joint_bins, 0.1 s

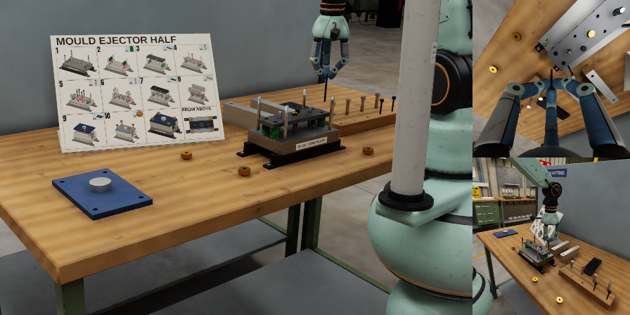R joints 14 10 113 0 53 -32, 405 -105 1093, -1 -2 -100, 95 32 -1, 6, tips 0 -11 145, 9 6 145, -10 6 145. Torso joints 318. Base. Camera -540 973 1380, 72 -60 -35, -63 -78 4

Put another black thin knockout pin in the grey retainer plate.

121 125 130 127 129 128 0 128 128 128 128 128 128 128 128 128 128 128 128 128
